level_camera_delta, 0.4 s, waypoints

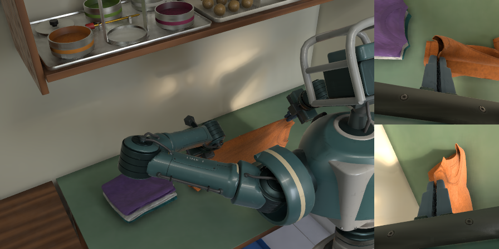R 337 896 1239, -28 83 48, 40 56 -72, 3. L -3 896 1045, -22 82 52, 89 -5 44, 3. Base. Camera 1075, -2 59 80, 100 4 0

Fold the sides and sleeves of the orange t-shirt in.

R519540467492500496497 L520539464492500496501 B500500500
